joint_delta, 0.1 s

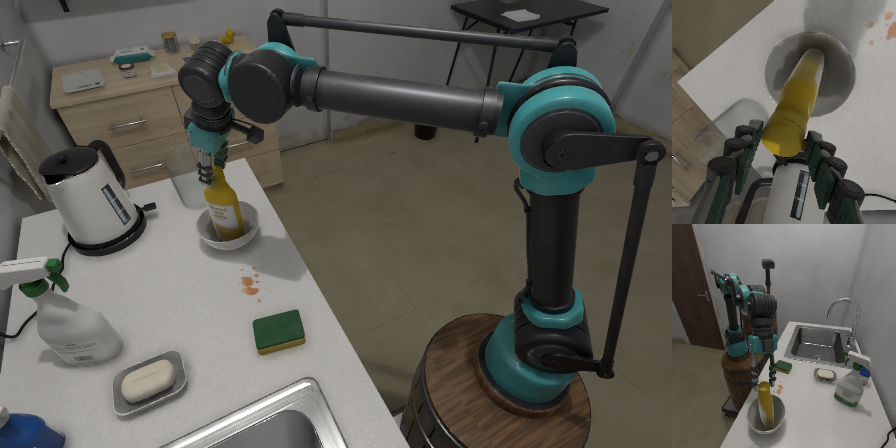R joints -46 19 89 -12 70 1, 751 445 220, 38 11 -92, -69 69 -20, 43. Camera 46 501 697, 64 -31 -70, -45 -89 -1

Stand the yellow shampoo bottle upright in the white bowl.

R513500496536498486488
